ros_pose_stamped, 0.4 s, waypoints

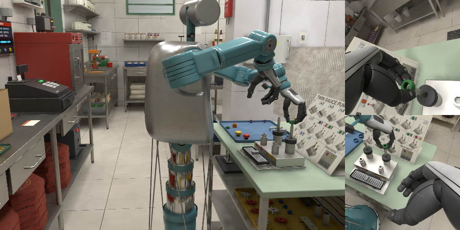R 258 -323 334, -35 43 -83, 94 13 -33, 40, tips 15 19 125, 21 74 125, 4 74 125. L 474 -122 199, 0 0 -100, -74 68 0, 18, tips 16 -29 125, 24 -61 125, 6 -62 125. Base. Camera -53 -1414 529, 1 97 -23, 100 -1 0
right_pose: {position: {x: 0.2583, y: -0.3227, z: 0.3343}, orientation: {x: -0.660, y: -0.693, z: -0.037, w: 0.289}}
right_gripper: {position: 0.0402}
right_thumb: {thumb_x: 0.0152, thumb_y: 0.0190, thumb_z: 0.1246}
right_index: {index_x: 0.0211, index_y: 0.0744, index_z: 0.1251}
right_middle: {middle_x: 0.0042, middle_y: 0.0740, middle_z: 0.1249}
left_pose: {position: {x: 0.4743, y: -0.1219, z: 0.1990}, orientation: {x: -0.403, y: 0.915, z: 0.002, w: 0.000}}
left_gripper: {position: 0.0180}
left_thumb: {thumb_x: 0.0165, thumb_y: -0.0287, thumb_z: 0.1245}
left_index: {index_x: 0.0242, index_y: -0.0614, index_z: 0.1255}
left_middle: {middle_x: 0.0063, middle_y: -0.0619, middle_z: 0.1252}
base: {forward: 0.0000, left: 0.0000, turn_left: 0.000}

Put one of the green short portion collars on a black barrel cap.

right_pose: {position: {x: 0.2585, y: -0.3229, z: 0.3342}, orientation: {x: -0.660, y: -0.693, z: -0.037, w: 0.289}}
right_thumb: {thumb_x: 0.0153, thumb_y: 0.0191, thumb_z: 0.1246}
right_index: {index_x: 0.0211, index_y: 0.0739, index_z: 0.1252}
right_middle: {middle_x: 0.0041, middle_y: 0.0736, middle_z: 0.1242}
left_pose: {position: {x: 0.4741, y: -0.1220, z: 0.1897}, orientation: {x: -0.403, y: 0.915, z: 0.002, w: 0.000}}
left_gripper: {position: 0.0034}
left_thumb: {thumb_x: 0.0174, thumb_y: -0.0379, thumb_z: 0.1225}
left_index: {index_x: 0.0230, index_y: -0.0569, index_z: 0.1241}
left_middle: {middle_x: 0.0062, middle_y: -0.0577, middle_z: 0.1232}
base: {forward: 0.0000, left: -0.0001, turn_left: 0.000}
